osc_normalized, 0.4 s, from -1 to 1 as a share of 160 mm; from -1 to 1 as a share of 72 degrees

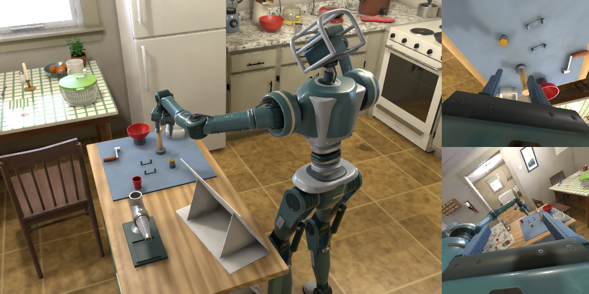R 386 -159 529, 24 97 -7, 93 -25 -28, 110. L 558 491 200, 22 -4 -97, 65 75 12, 52. Base. Camera -1102 1150 1248, 73 -42 -54, -51 -86 0

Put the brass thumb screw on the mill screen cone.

[0.000, 0.000, 0.000, 0.000, 0.000, 0.000, -1.00, -0.201, -0.072, -0.371, 0.019, 0.149, 0.036, 0.05, 0.000, 0.000, 0.000]
